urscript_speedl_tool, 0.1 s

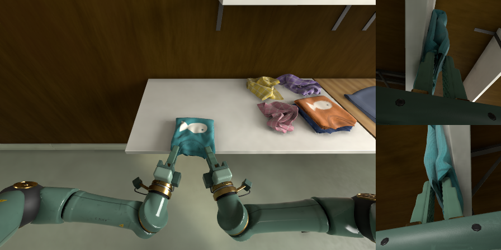R 69 447 278, -25 1 97, 0 100 -1, 13. L -43 449 283, 27 0 96, 1 -100 -1, 13. Base. Head 0 48. Camera 1233, 0 74 67, 100 0 0

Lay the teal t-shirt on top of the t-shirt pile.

speedl(in_tool([-0.003, 0.018, -0.007, 0.00, 0.00, 0.00]), a=5) # right
rq_move(237) # right
speedl(in_tool([0.002, -0.023, 0.007, 0.00, 0.00, 0.00]), a=5) # left
rq_move(241) # left
set_base([0.000, 0.000, 0.00])
set_head([0.00, 0.00])
